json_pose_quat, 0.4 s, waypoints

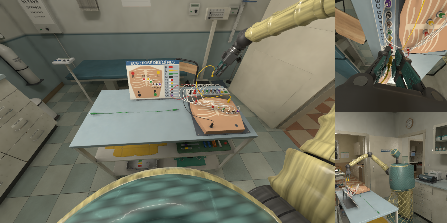R 806 -452 1068, 13 36 -93, -93 37 2, 14. Base. Head -8 47. Camera 129 -12 1453, 68 -9 -73, -14 -99 0
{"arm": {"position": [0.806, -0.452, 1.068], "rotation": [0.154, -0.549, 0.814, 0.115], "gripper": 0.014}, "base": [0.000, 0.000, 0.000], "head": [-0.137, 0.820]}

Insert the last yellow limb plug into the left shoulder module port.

{"arm": {"position": [0.823, -0.554, 1.053], "rotation": [0.136, -0.665, 0.722, 0.138], "gripper": 0.000}, "base": [0.000, 0.000, -0.001]}
